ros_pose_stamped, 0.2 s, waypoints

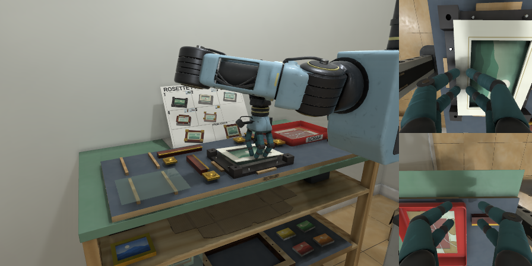R 454 -360 109, 0 0 -100, -100 0 0, 44, tips 19 -30 131, 19 30 131, -19 30 131, -19 -30 131. L 362 150 72, -5 4 -100, 100 -1 -5, 9, tips 19 8 130, 19 -17 131, -19 -17 131, -19 8 131. Base. Camera -311 668 416, 87 -38 -31, -41 -91 -2
right_pose: {position: {x: 0.4542, y: -0.3603, z: 0.1088}, orientation: {x: -0.708, y: 0.706, z: 0.000, w: 0.002}}
right_gripper: {position: 0.0439}
right_thumb: {thumb_x: 0.0186, thumb_y: -0.0304, thumb_z: 0.1312}
right_index: {index_x: 0.0186, index_y: 0.0296, index_z: 0.1314}
right_middle: {middle_x: -0.0186, middle_y: 0.0300, middle_z: 0.1313}
right_ring: {ring_x: -0.0186, ring_y: -0.0302, ring_z: 0.1314}
left_pose: {position: {x: 0.3623, y: 0.1502, z: 0.0719}, orientation: {x: -0.712, y: -0.702, z: 0.002, w: 0.031}}
left_gripper: {position: 0.0093}
left_thumb: {thumb_x: 0.0189, thumb_y: 0.0082, thumb_z: 0.1305}
left_index: {index_x: 0.0186, index_y: -0.0173, index_z: 0.1305}
left_middle: {middle_x: -0.0186, middle_y: -0.0171, middle_z: 0.1309}
left_ring: {ring_x: -0.0186, ring_y: 0.0082, ring_z: 0.1309}
base: {forward: 0.0000, left: 0.0000, turn_left: 0.000}

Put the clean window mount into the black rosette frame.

right_pose: {position: {x: 0.4540, y: -0.3602, z: 0.1088}, orientation: {x: -0.708, y: 0.706, z: 0.001, w: 0.002}}
right_gripper: {position: 0.0433}
right_thumb: {thumb_x: 0.0186, thumb_y: -0.0308, thumb_z: 0.1312}
right_index: {index_x: 0.0186, index_y: 0.0290, index_z: 0.1313}
right_middle: {middle_x: -0.0186, middle_y: 0.0301, middle_z: 0.1313}
right_ring: {ring_x: -0.0186, ring_y: -0.0304, ring_z: 0.1314}
left_pose: {position: {x: 0.3623, y: 0.1497, z: 0.0684}, orientation: {x: -0.712, y: -0.702, z: 0.002, w: 0.030}}
left_gripper: {position: 0.0000}
left_thumb: {thumb_x: 0.0189, thumb_y: 0.0016, thumb_z: 0.1278}
left_index: {index_x: 0.0186, index_y: -0.0059, index_z: 0.1265}
left_middle: {middle_x: -0.0186, middle_y: -0.0045, middle_z: 0.1267}
left_ring: {ring_x: -0.0186, ring_y: -0.0041, ring_z: 0.1249}
base: {forward: 0.0000, left: -0.0001, turn_left: 0.000}
